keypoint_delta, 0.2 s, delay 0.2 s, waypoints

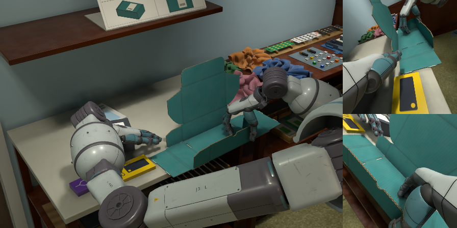R 239 907 1331, 5 100 -4, -83 6 55, 67, tips 21 11 153, 29 95 154, 6 102 154. L -142 919 1185, 15 98 -9, -64 3 -77, 35, tips 72 -128 92, 37 -177 120, 6 -190 125. Base. Camera 1732, -1 52 85, 100 2 0

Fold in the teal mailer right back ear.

R500510500501497500509500495t500501500i500503501m500497500 L523510528500500503495501495i500500500m500500500 B500499500
